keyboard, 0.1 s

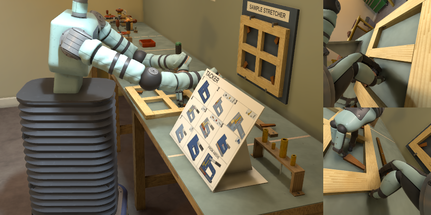R 197 677 1678, -16 99 4, 30 1 95, 42, tips 5 13 104, 13 72 105, 3 64 105. L 95 680 1738, 16 99 -4, 23 0 97, 13, tips 13 -27 104, 18 -52 105, 5 -53 105. Base. Camera 693, 0 37 93, 100 0 0

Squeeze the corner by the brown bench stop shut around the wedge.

R> x14 thumb 1 4 -1 index 0 -4 0 middle 1 -1 0
